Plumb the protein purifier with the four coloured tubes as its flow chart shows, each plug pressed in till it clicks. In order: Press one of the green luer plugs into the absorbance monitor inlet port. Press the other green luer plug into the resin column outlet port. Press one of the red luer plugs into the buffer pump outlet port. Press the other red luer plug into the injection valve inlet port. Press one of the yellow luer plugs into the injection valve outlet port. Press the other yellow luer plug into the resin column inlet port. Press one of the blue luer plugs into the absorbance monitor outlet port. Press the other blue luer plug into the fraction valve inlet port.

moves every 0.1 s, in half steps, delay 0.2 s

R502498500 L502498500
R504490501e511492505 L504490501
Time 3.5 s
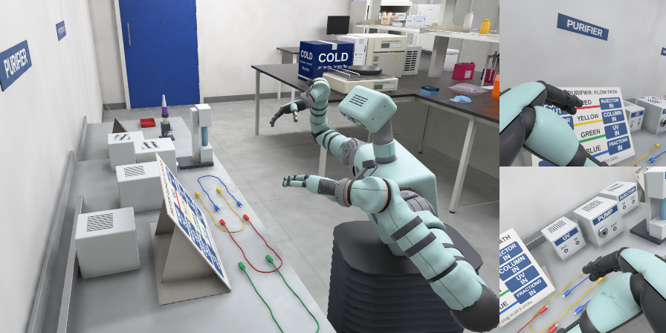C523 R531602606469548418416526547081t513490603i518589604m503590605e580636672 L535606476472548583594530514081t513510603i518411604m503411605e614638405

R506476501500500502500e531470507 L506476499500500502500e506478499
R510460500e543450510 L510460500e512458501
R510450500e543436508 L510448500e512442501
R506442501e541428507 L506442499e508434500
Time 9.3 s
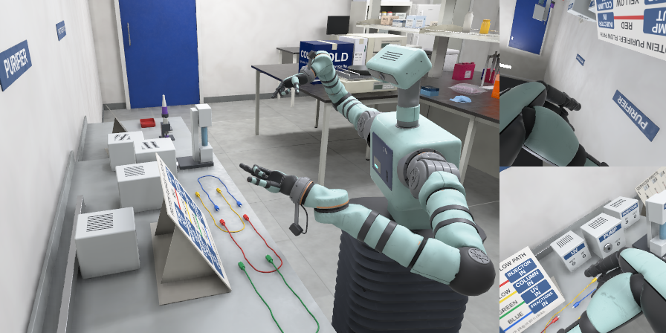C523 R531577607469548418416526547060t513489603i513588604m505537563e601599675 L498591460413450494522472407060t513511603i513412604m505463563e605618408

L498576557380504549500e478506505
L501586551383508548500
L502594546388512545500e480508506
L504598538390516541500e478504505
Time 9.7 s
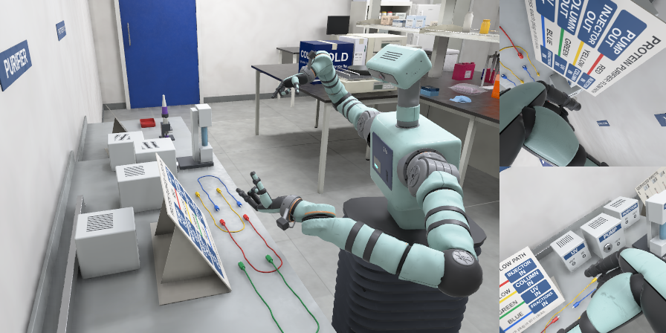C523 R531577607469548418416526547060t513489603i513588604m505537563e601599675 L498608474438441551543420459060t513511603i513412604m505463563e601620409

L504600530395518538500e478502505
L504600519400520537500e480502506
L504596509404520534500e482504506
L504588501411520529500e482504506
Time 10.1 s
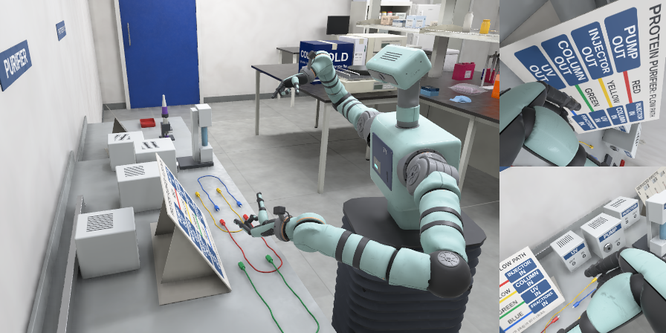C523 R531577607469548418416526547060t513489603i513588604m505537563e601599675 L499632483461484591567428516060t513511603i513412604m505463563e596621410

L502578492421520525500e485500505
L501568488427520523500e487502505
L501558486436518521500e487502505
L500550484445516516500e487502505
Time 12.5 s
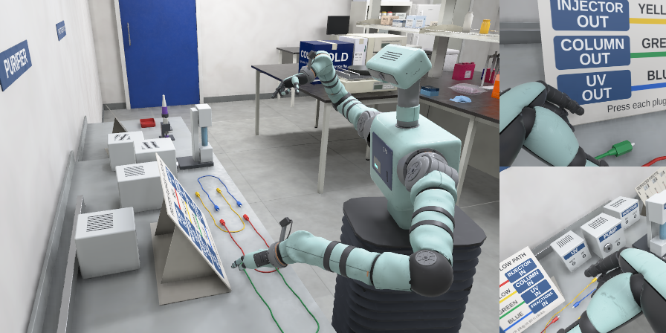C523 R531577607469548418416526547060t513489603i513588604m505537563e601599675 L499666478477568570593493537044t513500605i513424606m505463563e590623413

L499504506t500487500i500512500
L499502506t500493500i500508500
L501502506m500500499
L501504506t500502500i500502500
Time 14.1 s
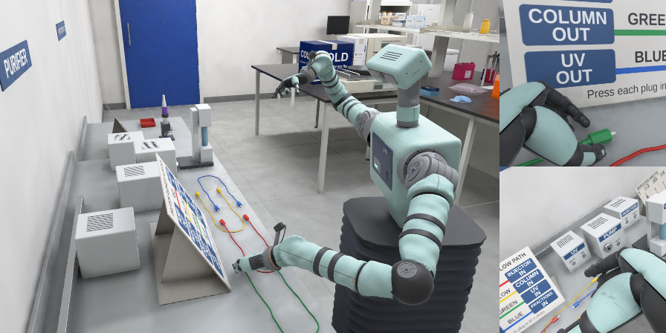C523 R531577607469548418416526547060t513489603i513588604m505537563e601599675 L496677488477568570593493537015t513480604i513441605m505463563e585636420

hold
Lt500498500i500502500
L502500500498500500500t500495500i500504500
hold
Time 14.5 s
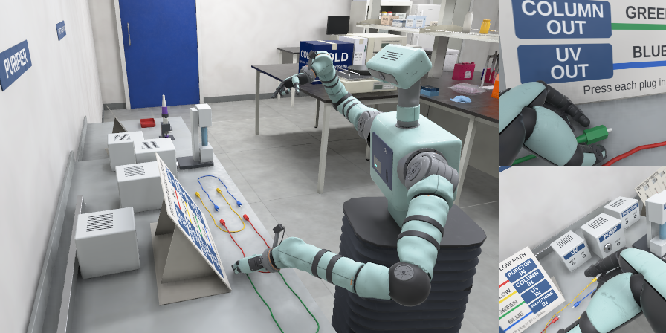C523 R532577607469548418416526547060t513489603i513588604m505537563e601599675 L496677488477568570593493537016t513481604i513441605m505463562e585636421

L502498500500500500500i500505500
Lt500497500i500505500
L502498498t500497500i500505500
Lt500497500i500505500
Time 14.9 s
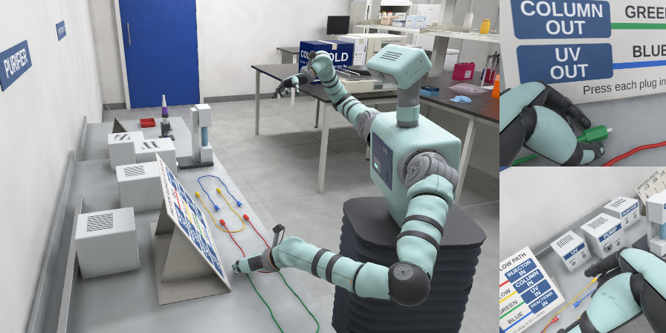C523 R531577607469548418416526547060t513489603i513588604m505537563e601599675 L495678489477568569593493537009t513476604i513445605m505463562e585636421

Lt500497500i500505500
Lt500497500i500505500
Lt500499500i500503499
Lt500493498i501508497m500500499
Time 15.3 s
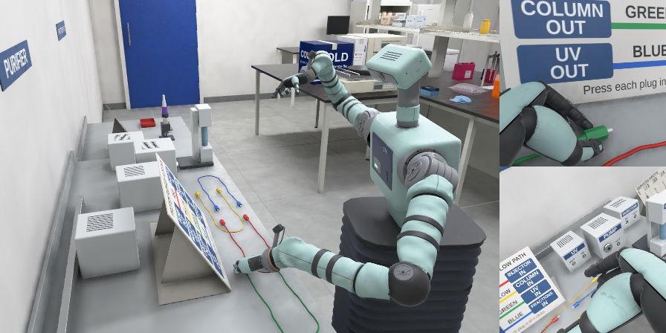C523 R531577607469548418416526547060t513489603i513588604m505537563e601599675 L495678488477568569593493537004t513473604i513450606m505463562e585636421

Lt501488496i502513495m500500497
Lt501490497i502509497
Lt501495498i501505498m500500497
Lt500495498m500500497
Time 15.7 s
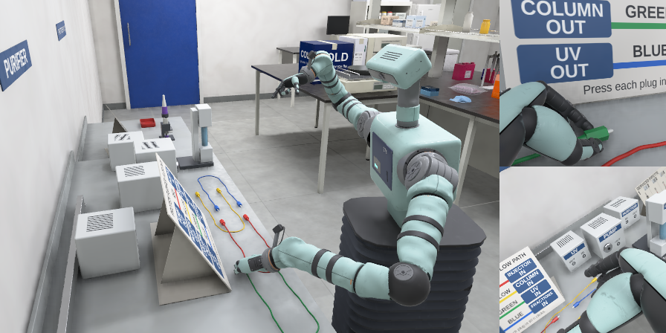C523 R531577607469548418416526547060t513489603i513588604m505537563e601599675 L496678488477568569592493537002t513472604i514452605m505463561e585636421

hold
Lm500500497
Rt500502501i500497501 L502494498
Rt500508501i500492501 L506478491
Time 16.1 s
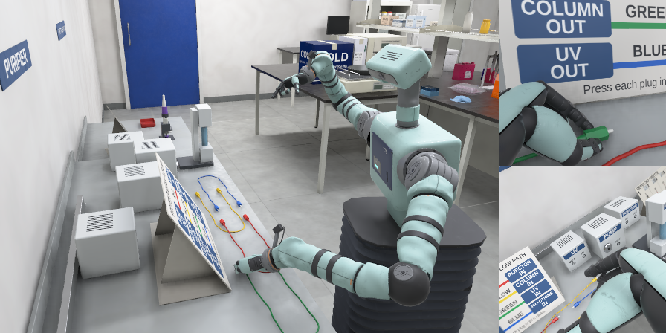C523 R531577607469548418416526547060t513489603i513588604m505537563e601599675 L496678488477568569592493537003t513473604i514451605m505463557e585636421

R500500498498502500500t500511501i500488501 L508460481m500499498
R492512498495504493500t500512501i500489500 L508440483502502498500
R482526496491506486500 L508424492507502497500
R473540494486508479500t500506499i500494499 L507422504509502498500t501494499i500506498
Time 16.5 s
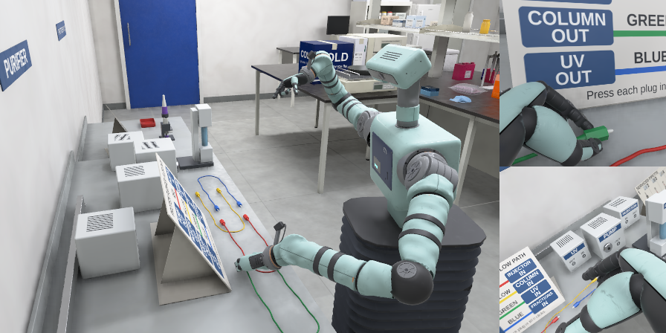C523 R531578607469547418416527547048t513496604i513577607m505537563e601599675 L497672486477568570592493537003t513473604i514451605m505463555e586630417

R467548493485510474500t500504498i500490499 L504424511509504496500
R469550491484512472500t500507499i500489500 L502428517509504496500
R476548488484514472500t500510500i500490500 L506430520507502497500
R480546487483516474500t500511500i500495500 L506430518506502499500
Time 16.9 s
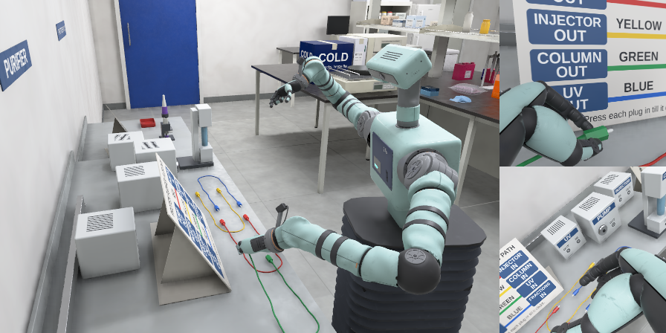C523 R524588605471544415426546549034t513506605i513567605m505537563e599597675 L497655487480564574593488535004t513473604i513451605m505462554e584620415

R485544484483518476500t499500500i500499500 L506432518
R489542483485518474500t500508499i501489498m500500499 L506434518504502501500
R491540484487518475500t500501500i500498500m501500500 L508434518504502501500i501505498
R492538482487520475500t500504500 L508434518504502501500
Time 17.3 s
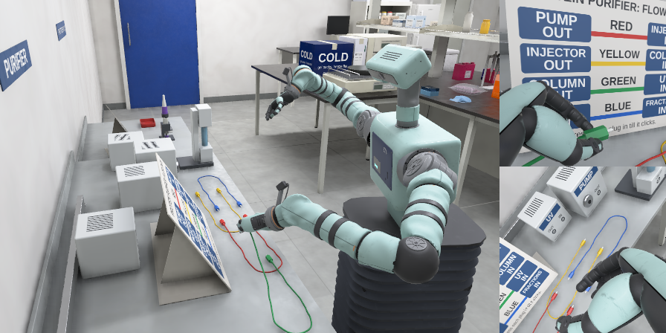C523 R519598602469538413444566549023t513514605i513561605m505537563e597594674 L498641491481561577593487534004t513473604i513451605m505462554e582614414

R492538480487522475500t500506499i500497499 L509434516504502501500
R494536480489522475500t501518496i501484495m500500498 L509434516504502501500
R497534479493522476500t500501500i499500500m499500500 L511434517503502503500
R499536477495524476500t500497501i499507502 L513432517503502503500
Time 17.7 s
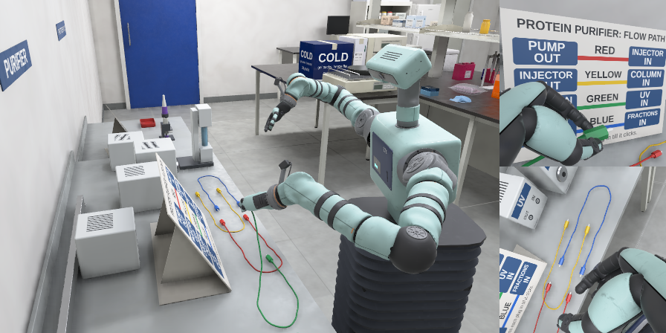C523 R517607597463536415466580549014t513519604i513555604m506537562e591594672 L500626495482559579594486532004t513473604i513451605m505462554e580608415

R503536476497526479500 L515432516504502501500
R505532477498524481500 L516436512504502501500i501506498
R505526479500522484500i500502500 L516440510i501506499
R506522483499518487500 L514448509502502500500
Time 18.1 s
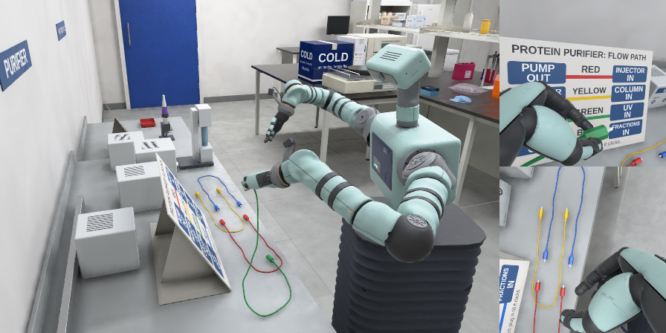C523 R516616593454540421490586550015t513520604i513558606m505537562e582598669 L502612499482557580594486531004t513473604i513451605m505462554e578602415

R505516487500514490500 L513460507
R504508493501508494500 L509476504
hold
L502496498
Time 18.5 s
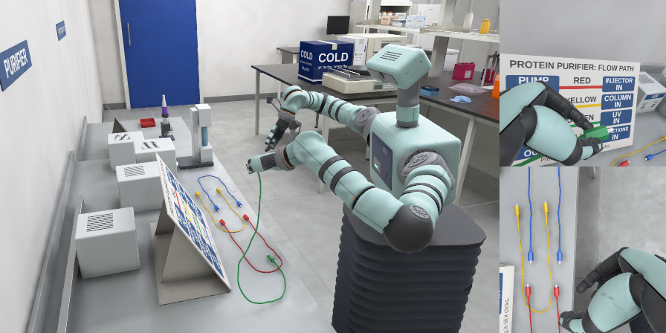C523 R516621589449545427505587550016t513519604i513559605m505537562e576600667 L505602501483556581594486530003t513472604i514451606m505462554e578598416

hold
hold
hold
R504496501
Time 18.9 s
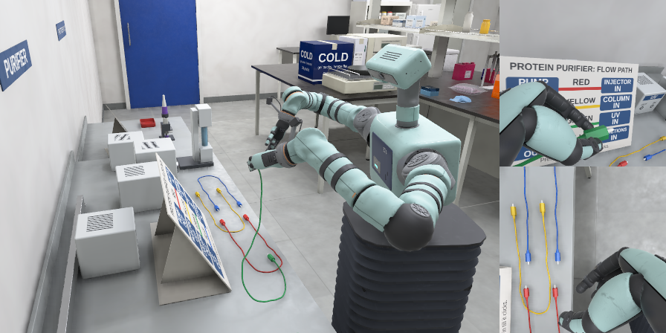C523 R516621589448545427505586550016t513519604i513559605m505537562e576600667 L505602501483556581595486530003t513472604i514451606m505462554e578598416

hold
hold
hold
hold
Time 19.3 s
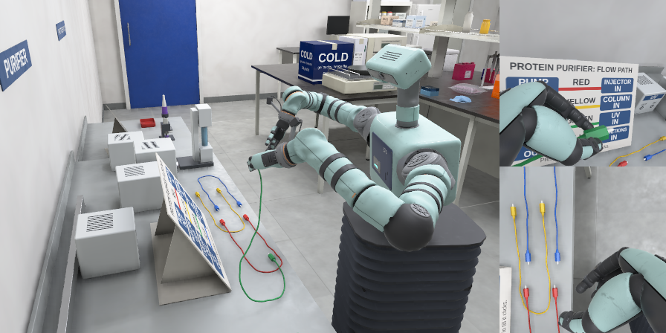C523 R516621589448545427505586550016t513519604i513559605m505537562e577599667 L505602501483556581595486530003t513472604i514451606m505462554e578598416

hold
B501505502
B502516505
B503527508
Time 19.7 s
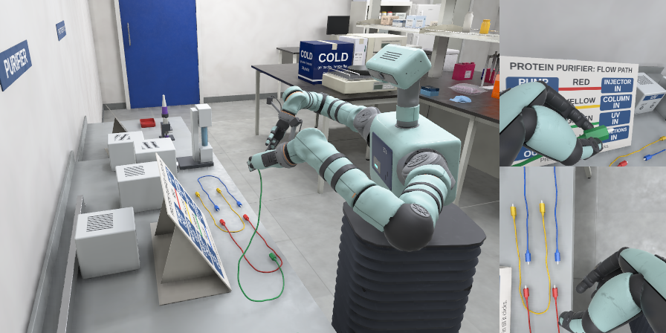C523 R516621589449545427505586550016t513519604i513559605m505537562e576599666 L505602501483556581594486530003t513472604i514451606m505462554e578598415

B504538511
B505548514
B506555516
B507560518
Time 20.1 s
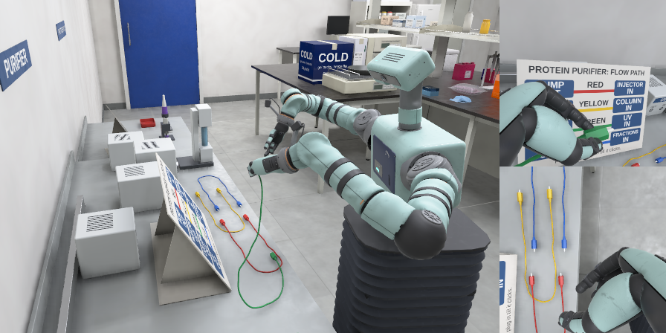C523 R514621573451545425503587550016t513519604i513559605m505537562e570600648 L505602484480556580594486532003t513472604i514451606m505462554e582598397

B507563519
B506563519
R504496499 B506561519
B506558518
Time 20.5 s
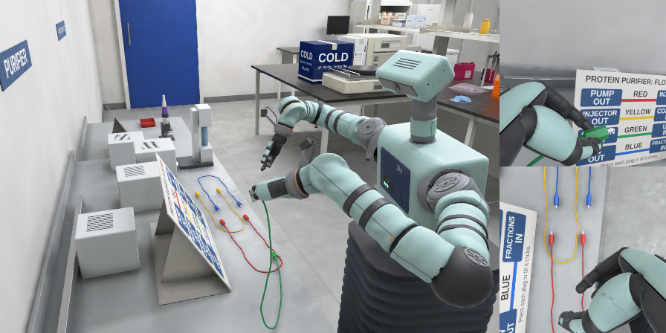C523 R510621539455545423501586550016t513519604i513559605m505537562e564599618 L506602449476556579592486538003t513472604i514451606m505462554e588598367

B506551515
B505543513
B504533510
B502522507
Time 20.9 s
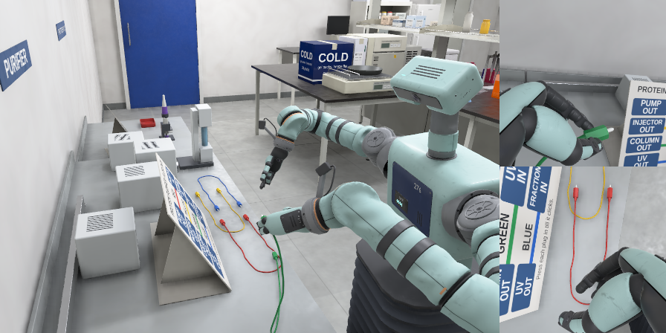C523 R510621507459545421498586551016t513519604i513559605m505537562e558599591 L510602418472556578590486542003t513472604i514451606m505462554e595598342

B501510503
hold
hold
hold
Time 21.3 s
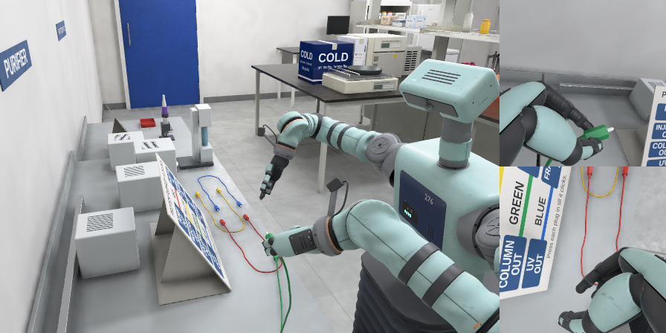C523 R510621497460545420497586551016t513519604i513559605m505537562e558599585 L512602408471556578589486544003t513472604i514451606m505462554e596598336

hold
hold
hold
hold
